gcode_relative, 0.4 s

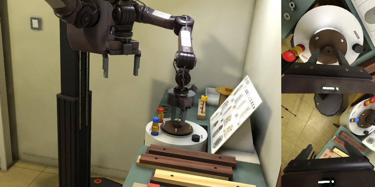R 323 -281 1158, 0 -1 -100, 58 82 -1, 110. L 464 28 893, -1 0 -100, 86 -51 -1, 57. Base. Camera 833 -1193 1430, -40 86 -31, 90 44 6

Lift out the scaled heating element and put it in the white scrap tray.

T2 G91 G1 X0.1 Y-0.1 Z-17.3
